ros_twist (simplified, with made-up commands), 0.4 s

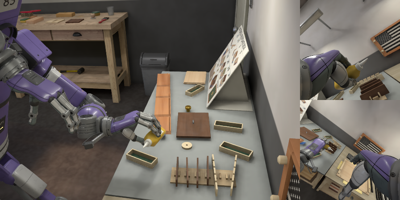R 416 -213 1159, 0 0 -100, 100 0 0, 96, tips 15 -12 123, 21 106 124, 4 106 125, -13 107 122. L 611 -14 992, 83 2 -56, -56 -9 -83, 28, tips 15 -22 125, 21 -65 125, 4 -67 125, -12 -67 121. Base. Camera 786 -732 1507, -21 86 -46, 98 21 -6

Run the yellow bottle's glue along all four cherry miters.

right_twist: {linear: {x: 0.000, y: 0.000, z: 0.000}, angular: {x: 0.00, y: 0.00, z: 0.00}}
right_gripper: {position: 0.096}
right_thumb: {thumb_x: 0.000, thumb_y: 0.000, thumb_z: 0.000}
right_index: {index_x: 0.000, index_y: 0.000, index_z: 0.000}
right_middle: {middle_x: 0.000, middle_y: 0.000, middle_z: 0.000}
right_ring: {ring_x: 0.000, ring_y: 0.000, ring_z: 0.000}
left_twist: {linear: {x: -0.008, y: -0.040, z: -0.006}, angular: {x: -0.72, y: 0.06, z: 0.10}}
left_gripper: {position: 0.014}
left_thumb: {thumb_x: 0.000, thumb_y: 0.000, thumb_z: 0.000}
left_index: {index_x: 0.000, index_y: 0.000, index_z: 0.000}
left_middle: {middle_x: 0.000, middle_y: 0.000, middle_z: 0.000}
left_ring: {ring_x: 0.000, ring_y: 0.000, ring_z: 0.000}
cmd_vel: {linear: {x: 0.000, y: 0.000}, angular: {z: 0.000}}
